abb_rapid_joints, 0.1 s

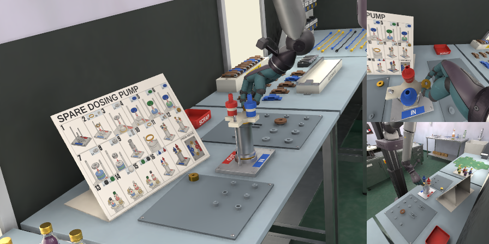R joints 2 75 -13 115 -16 -57 56, 488 -48 964, 25 41 -88, 86 -52 0, 13, tips 14 26 124, 16 63 125, 7 44 63, -10 42 56, -22 42 51. Torso joints 972. Base. Camera -13 1119 1369, 50 -80 -32, -86 -49 -13
MoveAbsJ [2.2,75.4,-13.4,114.7,-16.3,-57.5,55.5], vmax, fine, tool0;
g_MoveTo 12.9;
Set_thumb [13.7,25.6,123.9];
Set_index [15.5,62.7,124.6];
Set_middle [6.9,44.3,63.2];
Set_ring [-9.8,42.2,56.4];
Set_little [-21.9,42.0,51.2];
Set_torso [972.0];
Set_base [0.0,0.0,0.0];

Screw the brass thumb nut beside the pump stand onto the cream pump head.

MoveAbsJ [-4.1,74.7,-7.8,117.1,13.0,-54.0,55.6], vmax, fine, tool0;
g_MoveTo 0.0;
Set_thumb [17.3,39.1,120.9];
Set_index [16.9,52.9,121.7];
Set_middle [6.9,43.9,63.4];
Set_ring [-9.9,42.0,56.4];
Set_little [-21.5,41.7,51.5];
Set_base [0.0,0.1,0.0];
